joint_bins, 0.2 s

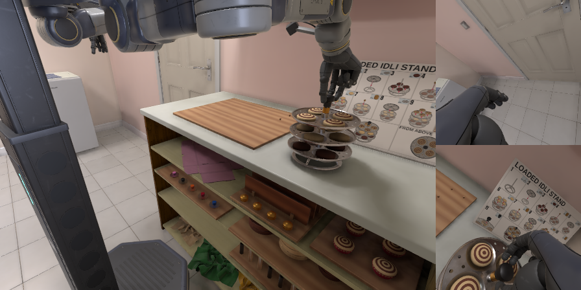R joints 98 94 -88 89 92 -56 5, 434 -544 1077, 0 0 -100, 97 -23 0, 34, tips 15 22 124, 24 71 125, 6 72 126, -10 41 64, -22 40 57. L joints -1 103 70 111 -74 -93 -72, 335 504 1167, 0 0 -100, -79 -61 0, 96, tips 15 12 123, 21 -106 124, 4 -106 125, -13 -107 122, -28 -104 102. Torso joints 630. Base. Camera -237 -687 1230, 70 56 -44, 62 -78 -1

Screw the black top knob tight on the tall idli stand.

120 116 140 98 169 104 32 90 128 128 128 128 128 128 128 128 128 128 128 129 129 128 129 128 127 129 129 129 129 127 255 128 128 128 128 128 128 128 128 128 128 128 128 128 128 128 130 128 128 128
